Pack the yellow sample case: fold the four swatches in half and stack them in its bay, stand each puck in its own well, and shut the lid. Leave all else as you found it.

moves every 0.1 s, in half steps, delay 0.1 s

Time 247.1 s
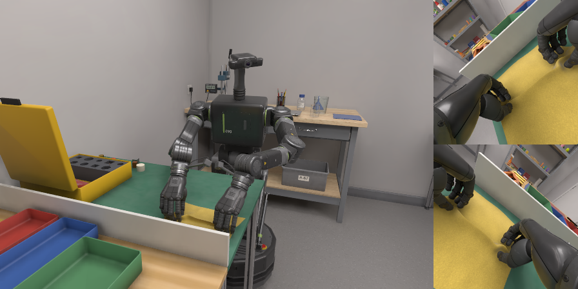C516 R468625457506600493477495403018t516529624i521560625m504563625r487559622l472561610e457598559 L505626441491600499552506585002t516458621i521444624m504439624r488442622l472440609e576582519

Rt500511497i499496499m500498499r500498500l500498500 Lt499507502i500496501m500498501r500499500l500499500
Rt499497501i500502501m500499501r500503500l500503500 Lt499504502i500499501m500499501r500501500l500501500
R498502502t500505499i500499500m500499500r500498500l500498500 Lt500499500i500502500m500499500
Rt501511497i500496498m500498499 L500498502t500497500i500503500
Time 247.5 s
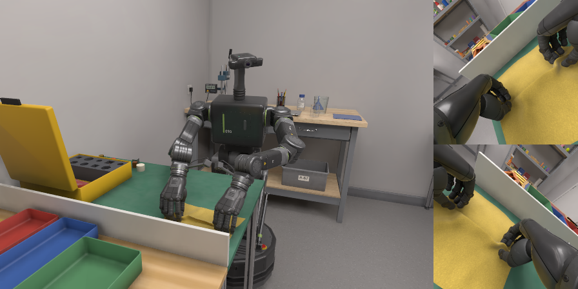C516 R468625456506600493477495403012t516533624i521559625m504561625r487559622l472562610e457598559 L505626441491600499552506585002t516458622i521443624m504440624r488443622l472441609e577582519

Rt500501500i500499500m500499500r500500499l500499500 L498498502t500500501i500501500r500502500l501501500
Rt500503499i500499500m500499500r500498500l500497500 L496498502t500503502i500499501m500500501l501501500
Rt500503499i500498500m500499500r500498500 Lt500504501l500502500
Rt500503499m500499500 Lr500502499
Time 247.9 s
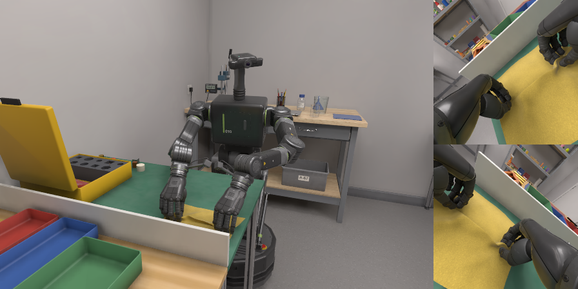C516 R468626456505600493477494403005t516538622i521556625m504560624r487557622l472558610e457598559 L505625441491600499552506585002t515458623i521444625m504440625r488444622l473442609e576581519

Rt500501500i500499500r500498500 Lt500503501m500501500l500502500
Rt499498501i500501500 Lt500503501
hold
Rr500499500l500499500 Li500499500
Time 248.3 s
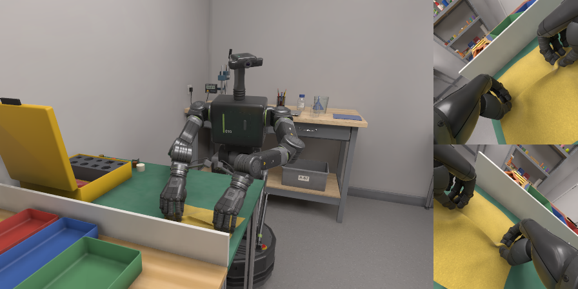C516 R468625456505600493477494403006t516537623i521557624m504559625r487554622l472556610e457598559 L505625441491600499552506585003t515460623i521443625m504440625r488446621l473444609e576581519

Rt499498501 Lt500503501m500499500
Rt499497501m500500501
Ri500501501
hold
Lt500504501
Ri500499500r500499500l500499500
Rt500503499i500497499m500498499 L502500504i500499500r500499500l500499500
R498500502 L501500506502500498500t500505501r500496500l500496500
R498500500t501509497i500495498m500497499 L503500508t500510502i500494501m500496501r500490500l500494500
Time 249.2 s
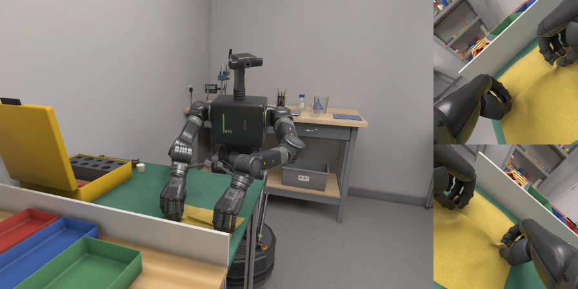C516 R468625456505600493477494403005t516537623i521555625m504559625r487553622l472555610e457598559 L505625441491600499552505585004t515460623i521442625m504439625r488445621l473443609e576581519

Rt501515495i499492497m500495499 Lt500507502i500497501m500500501r500494500l500494500
Rt501515494 L503500506t500513501i500493500m500494500r500491500l500493500
R500500500m500496499 L503500508t500509501i500500499m500499500r500499500l500497500
R500500500t502514495i500491497r500498500l501499500 L505500509t499516501i500495500m500493500r500495500l500493500
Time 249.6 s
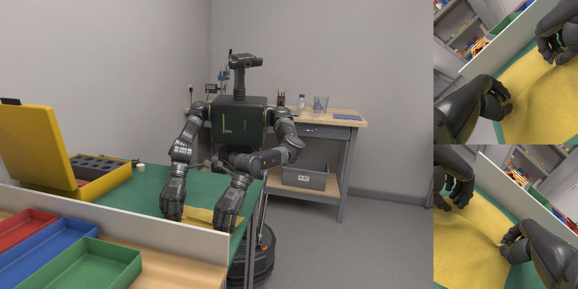C516 R468625456505600493477494403001t515540622i520555624m504557625r487554622l472555610e457597559 L505625442492600499552505585016t516466623i521436625m504436625r487435621l472435609e577582519

Lt499512502i500499500m500498500r500499500l500497500
Rm500496499 L503500506t499518501i500493500m500494500r500493500l500492500
Rt501515494i499490496l500499500 L503502508t499513501i500498500m500499500r500498500l500498500
Rr500498499 L503502508t499516500i500494500m500495500r500494500l500494500
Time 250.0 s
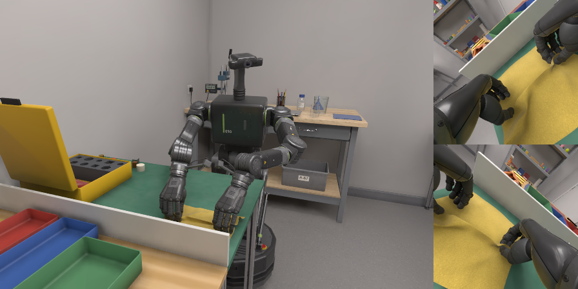C516 R468625456505600493477494403000t516540623i521555625m504556625r487553622l473554610e457597559 L506625443492600500552505585032t515478624i521432625m504431625r487431621l472429610e578582519

Rm500496498 L503502506t500511500i500497500m500498500r500498500l500498500
L503502506t500514500i500494500m500495500r500494500l500494500
L505500507
Lt500509501r500497500
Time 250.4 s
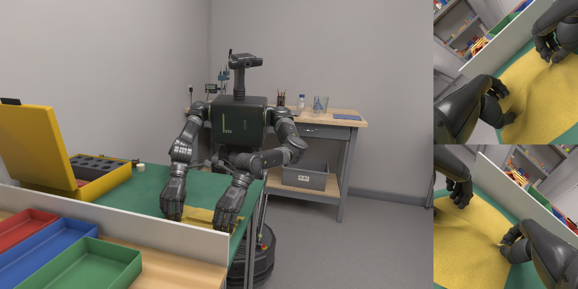C516 R468625456505600493477494403000t515541623i520555625m504556625r487552622l473553610e457597559 L506625444492600500552505585045t515486624i521426625m504427625r487426621l472424610e580582519

Lt500505501
Lt500502501
Lt500501501
Lt499500500
L502502504t500497500i500503500m500502500r500503500l500502500
Lt500494500l500503500
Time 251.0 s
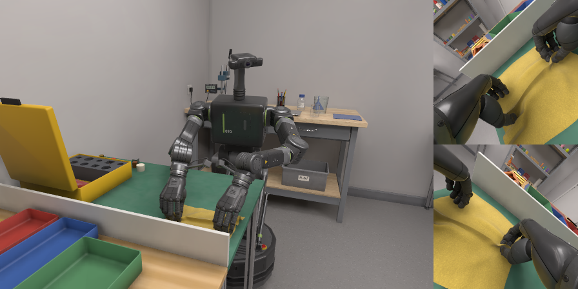C516 R468625456505600493477494403000t515541623i520555625m504556625r487552622l473553610e457597559 L506625444492600500552504585046t515487625i521426625m504426625r487425621l472423610e580582519

L503502506500500498500t500490500i500505500m500505500r500505500l500504500e502496498
L503504508502500498500t500494500i500504500l500504500e504496498
L503504506t500491500i500505500m500505500r500504500l500504500e504500500
L504502504i500504500m500504500r500504500l500504500
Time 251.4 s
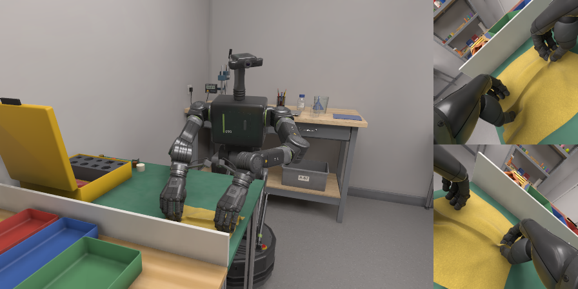C516 R468625456505600493477494403000t515541623i520555625m504556625r487552622l473553610e457597558 L507625445493600501552503585035t515481625i521431625m504431625r487431621l472428610e581581519

L502502504i500505500m500505500r500504500l500505500
L500502502498500502500t500492499r500504500
L500504500496500502500t500492499i500505500m500505500r500504500l500505500
L498504498t500494499i500501500m500501500r500506500l500506500
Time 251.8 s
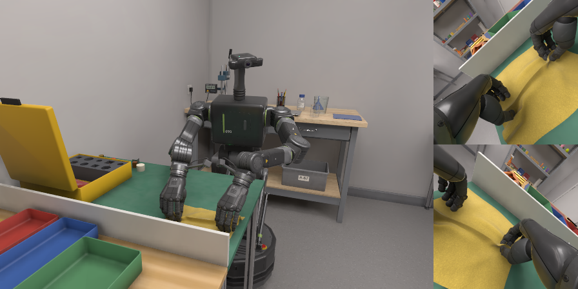C516 R468625456505600493477494403000t515541623i520555625m504556625r487552622l473553610e457597558 L507625446492600501552503585027t515479625i521437625m504436625r487436621l472433610e582582519

L498504496496498502500t501489498i500503499m500501499r500506500l500506500
L497504494t500496499i500503500m500503500r500502500l500503500
L496504496t501492499i500502500m500501500r500504500l501504500
L496504496498500502500t500497500i500499501m500500501r500500501l501502500
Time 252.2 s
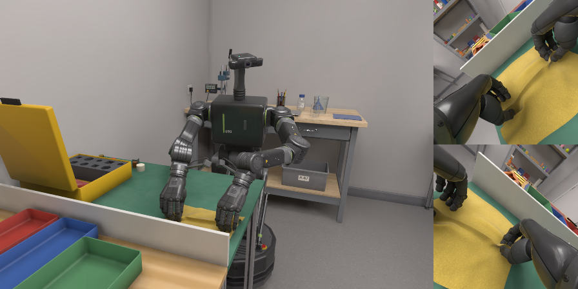C516 R468625456505600493477494403000t515541623i520555625m504556625r487552622l473553610e457597558 L507625445492600499551505586024t515478625i521440625m504439625r487441621l472439610e581582519

L496504496i500504500m500504500r500504500l500506500
L496504496i500505500m500505500r500505500l500506500
Lt500495499i500506500m500506500r500506500l500506499
L498504498i500506500m500505500r500505500l500506499
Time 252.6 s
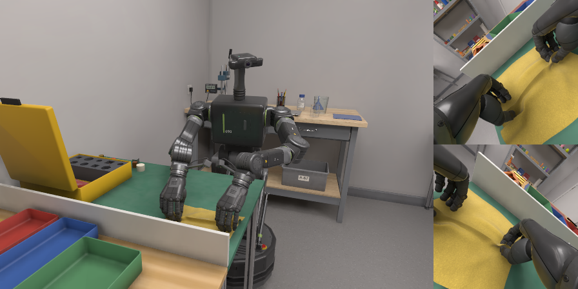C516 R468625456505600493477494403000t515541623i520555625m504556625r487552622l473553610e457597558 L507625444492600499552505586022t515481625i521444626m504443625r487446622l472446610e581582519

Li500506500m500505500r500505500l500505500
Li500506499m500505500r500506500
Li500506498m500505499
Lm500505500
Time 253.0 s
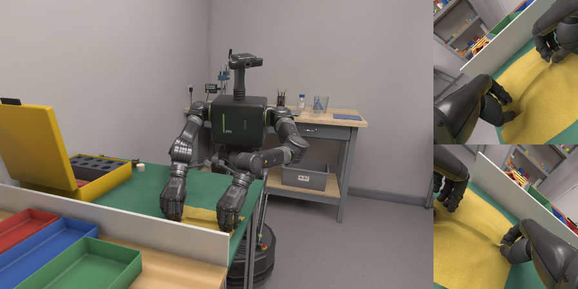C516 R468625456505600493477494403000t515541623i520555625m504556625r487552622l473553610e457597558 L506625444492600499552505586015t515481625i521452625m504450625r487453622l472451610e580582519

Lt500488499m500501500
Lt500491499i500498501m500501500
Lt500488499m500501500
Lt501482497i499502499m500503499
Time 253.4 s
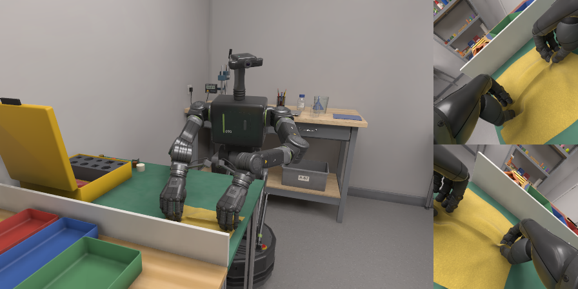C516 R468625456505600493477494403000t515541623i520555625m504556625r487552622l473553610e457597558 L506625444492600499552505586011t515478625i521451625m504452625r487453622l472451610e580582519

Lt500492500i500501500m500502500
R498500502 Lt501489498i500502499m500501499
L500500500500500500500t501485496i499505498m500503498
Lt502477493i499510496m500505498
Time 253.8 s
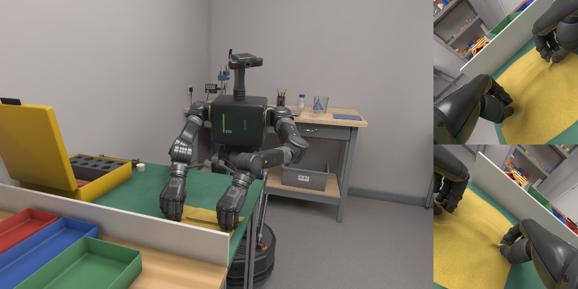C516 R468625456505600493477495403000t515541623i520555625m504556625r487552622l473553610e457597558 L507625444492600499552505586001t515469624i521453624m504454624r487453622l472451610e580582519

Lt502478493i499509496m500505498
L498498502
Lt502480493i498510495
L498498502500500500500
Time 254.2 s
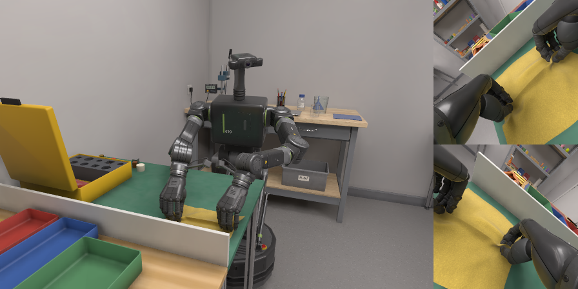C516 R468625456505600493477495403000t515541623i520555625m504556625r487552622l473553610e457597558 L506625444492600499552505586000t516466624i523453624m503456624r487453622l472451610e580582519

hold
Li494509496
hold
hold
